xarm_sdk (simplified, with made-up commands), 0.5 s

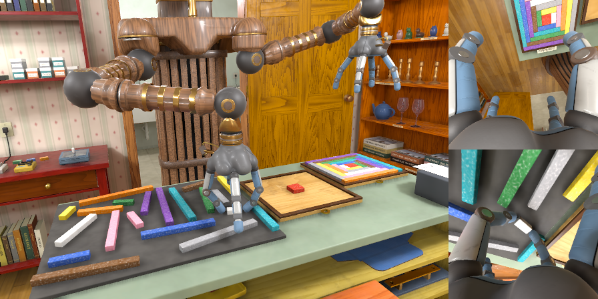R 713 -84 29, 0 0 -100, 28 96 0, 47, tips 0 -33 178, 146 0 158, 0 33 179, -146 0 158. L 465 553 297, 0 0 -100, 57 -82 0, 195, tips 0 110 179, 110 0 179, 0 -110 179, -110 0 179. Camera 1461 -349 418, -91 30 -27, 32 95 -4
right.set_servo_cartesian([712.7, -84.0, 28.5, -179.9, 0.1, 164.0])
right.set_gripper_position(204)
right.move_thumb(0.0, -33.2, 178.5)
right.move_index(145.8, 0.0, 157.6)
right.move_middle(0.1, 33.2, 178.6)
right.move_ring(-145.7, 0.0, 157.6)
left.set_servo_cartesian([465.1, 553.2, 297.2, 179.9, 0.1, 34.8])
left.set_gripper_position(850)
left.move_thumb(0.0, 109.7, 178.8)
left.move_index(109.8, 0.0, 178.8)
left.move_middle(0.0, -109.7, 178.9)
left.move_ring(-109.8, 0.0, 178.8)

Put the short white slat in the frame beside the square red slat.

right.set_servo_cartesian([712.9, -83.7, 27.7, -179.9, 0.1, 164.0])
right.set_gripper_position(150)
right.move_thumb(0.0, -27.5, 177.5)
right.move_index(138.9, 0.0, 163.0)
right.move_middle(0.1, 27.4, 177.7)
right.move_ring(-138.9, 0.0, 163.0)
left.set_servo_cartesian([465.0, 553.2, 297.3, 179.9, 0.1, 34.9])
